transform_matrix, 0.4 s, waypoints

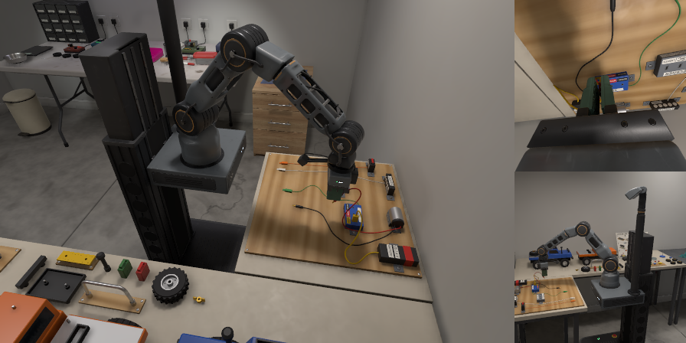R 520 -177 112, -1 0 -100, 0 100 0, 7. Base. Camera 428 -839 707, -15 76 -63, 98 19 -1
matrix: -1.000 0.001 -0.014 0.520 0.000 1.000 0.004 -0.177 0.014 0.004 -1.000 0.112; gripper: 0.007
base: 0.000 0.000 0.000

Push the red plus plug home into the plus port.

matrix: -0.939 -0.010 0.344 0.563 -0.008 1.000 0.007 -0.163 -0.344 0.004 -0.939 0.094; gripper: 0.000
